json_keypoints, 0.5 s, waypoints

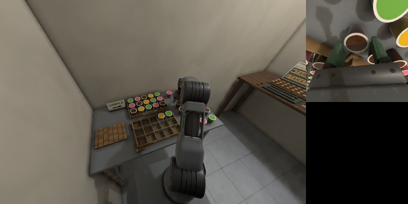R 534 -255 64, 0 0 -100, -69 -73 0, 60. Camera 18 141 662, 68 -22 -70, -31 -95 0
{"arm": {"points": [533.9, -255.5, 184.4, 561.5, -226.5, 64.5, 506.8, -284.4, 64.3]}}

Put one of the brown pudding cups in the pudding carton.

{"arm": {"points": [534.3, -254.5, 174.7, 560.5, -227.6, 54.5, 507.9, -283.3, 54.9]}}
